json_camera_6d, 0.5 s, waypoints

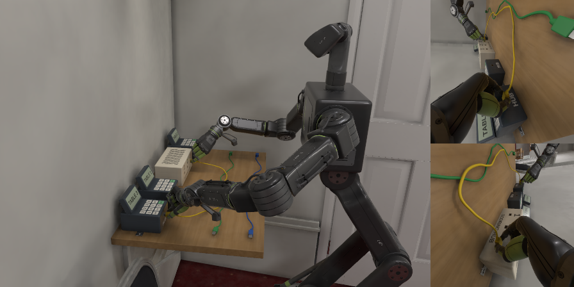R -98 73 1763, -70 63 33, -12 35 -93, 2, tips 20 37 123, 15 63 125, 7 45 62, -10 44 56, -22 41 51. L -161 243 1319, -70 62 35, -15 36 -92, 0, tips 23 -42 121, 14 -69 127, 7 -45 63, -10 -43 56, -22 -42 51. Base. Camera 757, 1 -93 -36
{"right": {"position": [-0.098, 0.073, 1.763], "rotation": [0.701, 0.691, 0.174, -0.119, 0.354, -0.928], "gripper": 0.002, "thumb": [0.020, 0.037, 0.123], "index": [0.015, 0.063, 0.125], "middle": [0.007, 0.045, 0.062], "ring": [-0.010, 0.044, 0.056], "little": [-0.022, 0.041, 0.051]}, "left": {"position": [-0.161, 0.243, 1.319], "rotation": [0.695, 0.701, 0.161, -0.148, 0.359, -0.921], "gripper": 0.000, "thumb": [0.023, -0.042, 0.121], "index": [0.014, -0.069, 0.127], "middle": [0.007, -0.045, 0.063], "ring": [-0.010, -0.043, 0.056], "little": [-0.022, -0.042, 0.051]}, "base": [0.000, 0.000, 0.000]}

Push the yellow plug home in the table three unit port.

{"right": {"position": [-0.096, 0.073, 1.763], "rotation": [0.704, 0.687, 0.181, -0.103, 0.351, -0.931], "gripper": 0.001, "thumb": [0.021, 0.048, 0.119], "index": [0.017, 0.052, 0.122], "middle": [0.007, 0.045, 0.062], "ring": [-0.010, 0.044, 0.055], "little": [-0.021, 0.041, 0.051]}, "left": {"position": [-0.157, 0.241, 1.323], "rotation": [0.700, 0.698, 0.148, -0.160, 0.356, -0.921], "gripper": 0.014, "thumb": [0.015, -0.026, 0.125], "index": [0.015, -0.067, 0.125], "middle": [0.007, -0.044, 0.074], "ring": [-0.010, -0.041, 0.066], "little": [-0.021, -0.039, 0.060]}, "base": [0.000, 0.000, 0.000]}
